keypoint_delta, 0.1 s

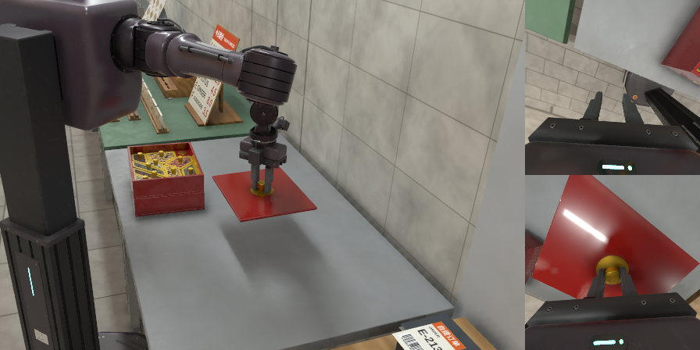R 22 631 1209, 1 100 0, 86 -1 -51, 25. L -528 645 1618, 0 100 0, 60 0 -80, 36. Base. Camera 795, 2 44 90, 100 -4 0

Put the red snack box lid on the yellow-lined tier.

R455499528522499488478500514 L500500500 B500500500
